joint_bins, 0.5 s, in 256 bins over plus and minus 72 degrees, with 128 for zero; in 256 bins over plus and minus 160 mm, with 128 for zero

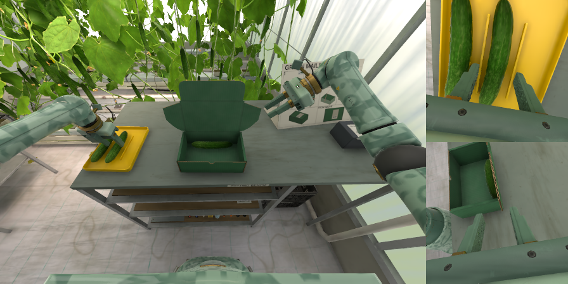R joints 69 36 -36 70 135 -115 -25, 585 -210 198, 1 72 -69, 100 -2 0, 40. L joints 70 59 -67 81 100 -92 45, 551 425 50, 17 0 -99, -5 -100 -1, 54. Torso joints 319. Base. Head 0 49. Camera 153 0 512, 66 0 -75, 0 -100 0

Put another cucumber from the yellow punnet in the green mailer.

128 128 128 127 128 128 128 92 126 124 128 121 124 133 123 112 128 128 128 128 128 128
